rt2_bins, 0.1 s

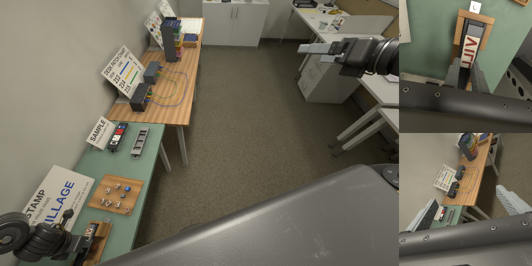R 419 -454 639, 91 18 -36, 4 -93 -37, 110. L 276 400 107, -1 1 -100, -39 -92 0, 21. Camera 120 -24 844, 57 -19 -80, -32 -95 0

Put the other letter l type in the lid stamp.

0 128 128 128 128 128 128 0 128 128 128 126 129 128 176
